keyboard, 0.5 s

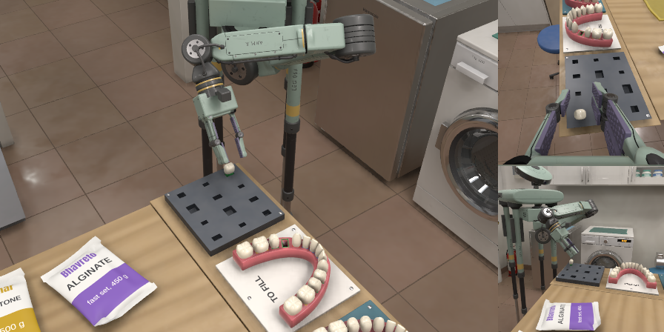R -33 852 1007, 32 74 -60, -88 0 -47, 38. Base. Camera 933, 1 66 75, 100 -1 0

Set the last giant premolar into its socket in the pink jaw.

> a7 f41 w13 q4
